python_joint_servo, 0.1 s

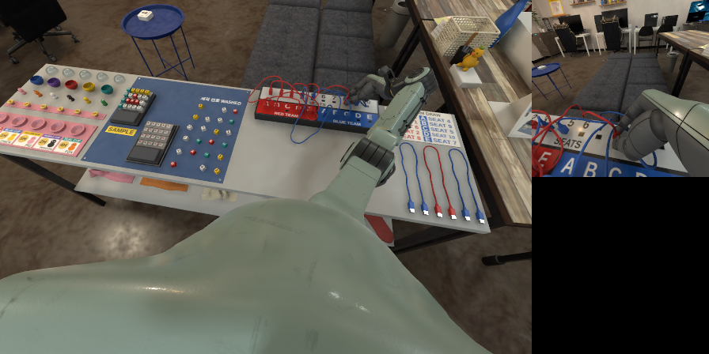R joints 26 57 41 41 -79 -9, 821 -156 58, -7 62 -78, 99 -5 -13, 0, tips 17 43 148, 22 67 150, 8 53 74, -14 52 67. Torso joints 435. Base. Camera 92 15 666, 46 10 -88, 23 -97 0
arm.servo_j([0.451, 0.993, 0.720, 0.724, -1.387, -0.149])
arm.gripper.move(0.000)
arm.move_thumb(0.017, 0.043, 0.148)
arm.move_index(0.022, 0.067, 0.150)
arm.move_middle(0.008, 0.053, 0.074)
arm.move_ring(-0.014, 0.052, 0.067)
torso.move(0.435)
base.move(0.000, 0.000, 0.000)

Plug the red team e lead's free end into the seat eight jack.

arm.servo_j([0.453, 1.008, 0.683, 0.737, -1.381, -0.164])
arm.move_thumb(0.020, 0.040, 0.148)
arm.move_index(0.021, 0.073, 0.149)
arm.move_middle(0.008, 0.052, 0.086)
arm.move_ring(-0.013, 0.049, 0.075)
